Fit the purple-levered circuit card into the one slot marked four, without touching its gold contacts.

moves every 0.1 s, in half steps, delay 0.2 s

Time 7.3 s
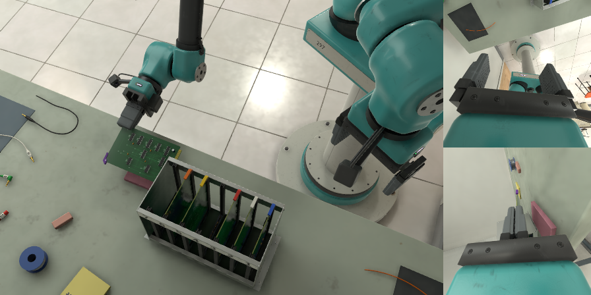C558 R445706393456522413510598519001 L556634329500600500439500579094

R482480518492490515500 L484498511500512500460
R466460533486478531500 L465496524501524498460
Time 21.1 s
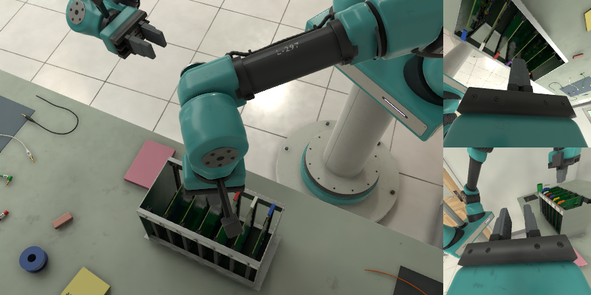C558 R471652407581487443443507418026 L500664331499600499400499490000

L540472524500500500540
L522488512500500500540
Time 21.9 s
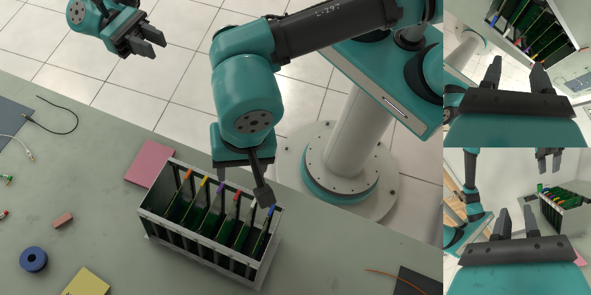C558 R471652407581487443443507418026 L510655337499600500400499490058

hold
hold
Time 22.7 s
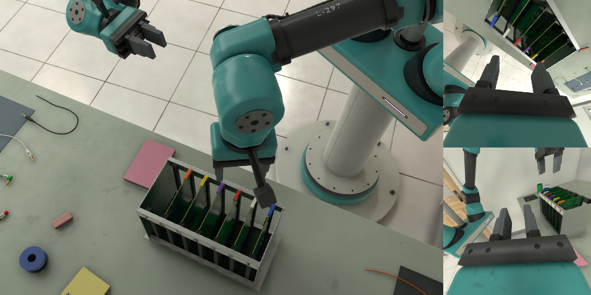C558 R471652407581487443443507418026 L510655337499600500400499490060

done
